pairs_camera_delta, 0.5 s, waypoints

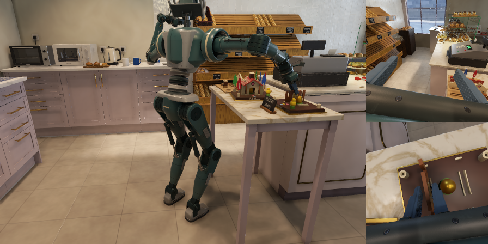R 633 -171 1311, 51 79 34, 12 33 -94, 20. L 31 -787 1828, 94 -1 35, 30 53 -79, 110. Base. Camera 1226, -1 -94 -34

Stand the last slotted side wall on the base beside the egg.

R: position x=-31 y=-78 z=+35 rotation rx=+0.0 ry=-11.6 rz=-4.3 | L: position x=+0 y=+0 z=+0 | base forward=+0 left=+0 turn_left=+0.0
